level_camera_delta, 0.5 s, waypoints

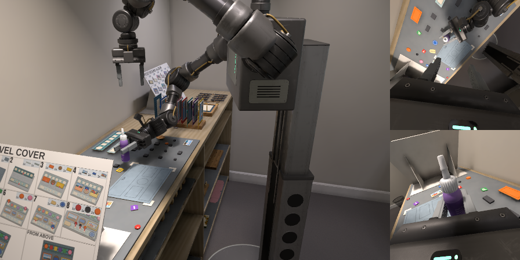R -298 500 1021, -60 14 -79, -79 0 61, 32. L -232 233 1030, 0 100 0, 99 0 15, 65. Base. Camera 1467, 0 38 93, 100 0 0

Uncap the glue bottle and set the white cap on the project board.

R500500500500500500468 L481539502500406500487 B500500500
